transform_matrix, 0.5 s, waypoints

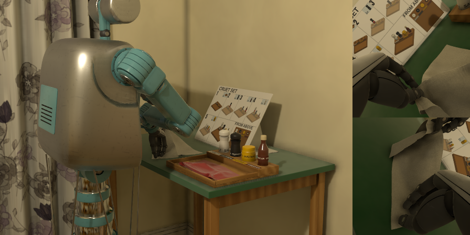R 368 164 795, 0 0 -100, 90 44 0, 12, tips 15 34 124, 21 60 125, 4 60 125. L 466 284 897, 0 0 -100, -97 26 0, 0, tips 19 -48 122, 21 -62 124, 4 -45 124. Base. Camera -596 -1510 1294, 53 83 -17, 84 -54 -1
right matrix: -0.438 0.899 -0.001 0.368 0.899 0.438 -0.001 0.164 0.000 -0.001 -1.000 0.795; gripper: 0.012; thumb: 0.015 0.034 0.124; index: 0.021 0.060 0.125; middle: 0.004 0.060 0.125
left matrix: -0.255 -0.967 -0.005 0.466 -0.967 0.255 0.002 0.284 0.000 0.005 -1.000 0.897; gripper: 0.000; thumb: 0.019 -0.048 0.122; index: 0.021 -0.062 0.124; middle: 0.004 -0.045 0.124
base: 0.000 0.000 0.000

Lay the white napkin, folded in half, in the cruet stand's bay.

right matrix: -0.473 0.881 -0.004 0.362 0.881 0.473 -0.008 0.162 -0.005 -0.008 -1.000 0.795; gripper: 0.019; thumb: 0.015 0.026 0.125; index: 0.022 0.063 0.125; middle: 0.004 0.063 0.125
left matrix: -0.255 -0.967 -0.006 0.462 -0.967 0.255 0.002 0.284 0.000 0.006 -1.000 0.895; thumb: 0.017 -0.058 0.118; index: 0.020 -0.058 0.123; middle: 0.005 -0.041 0.122
